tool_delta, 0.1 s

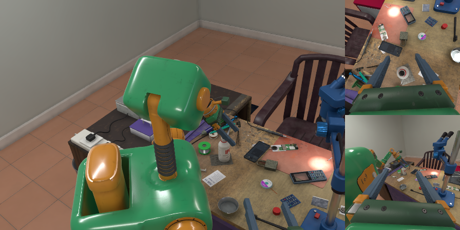R 157 670 534, -3 11 99, 97 25 1, 80. L 155 881 1043, 59 79 -13, -27 4 -96, 72. Camera 1018, -5 59 81, 100 9 0

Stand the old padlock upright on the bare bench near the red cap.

R500501500500500500500 L531504535497499508493
